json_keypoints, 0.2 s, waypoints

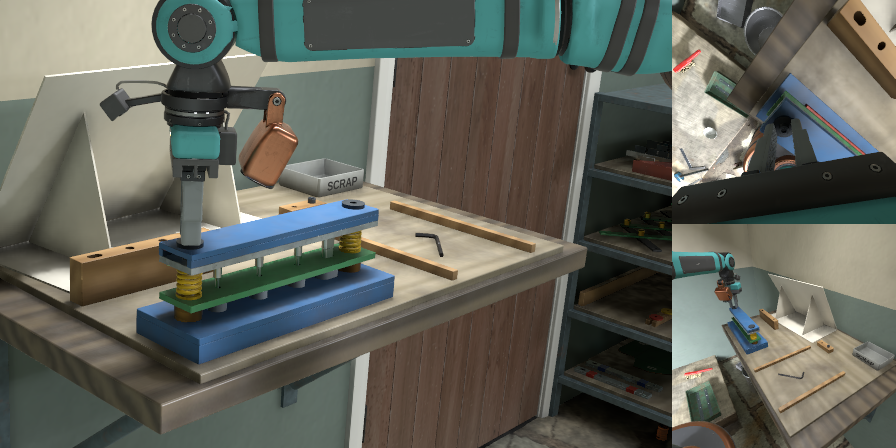R 315 596 145, 0 0 -100, 98 -22 0, 20. Base. Camera -734 896 493, 87 -39 -29, -39 -92 7
{"arm": {"points": [314.8, 595.5, 264.9, 295.2, 600.4, 144.9, 334.7, 591.5, 144.9]}, "base": [0.0, 0.0, 0.000]}

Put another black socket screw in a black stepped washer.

{"arm": {"points": [314.8, 595.6, 269.2, 295.1, 600.5, 149.2, 334.6, 591.6, 149.2]}, "base": [-0.1, -0.1, 0.000]}
